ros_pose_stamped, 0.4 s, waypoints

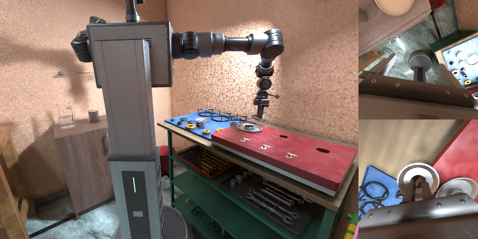R 255 -712 121, 0 0 -100, -100 2 0, 16. L 584 187 392, 0 0 -100, 0 -100 0, 110. Base. Camera -799 -251 436, 95 6 -30, 5 -100 -2
right_pose: {position: {x: 0.2549, y: -0.7123, z: 0.1212}, orientation: {x: 0.700, y: -0.715, z: -0.001, w: 0.000}}
right_gripper: {position: 0.0158}
left_pose: {position: {x: 0.5842, y: 0.1865, z: 0.3921}, orientation: {x: 1.000, y: 0.000, z: 0.000, w: 0.000}}
left_gripper: {position: 0.1100}
base: {forward: 0.0000, left: 0.0000, turn_left: 0.000}

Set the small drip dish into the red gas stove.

right_pose: {position: {x: 0.2548, y: -0.7124, z: 0.1213}, orientation: {x: 0.700, y: -0.715, z: -0.001, w: 0.000}}
right_gripper: {position: 0.0193}
left_pose: {position: {x: 0.5841, y: 0.1867, z: 0.3921}, orientation: {x: 1.000, y: 0.000, z: 0.000, w: 0.000}}
base: {forward: 0.0000, left: 0.0000, turn_left: -0.051}
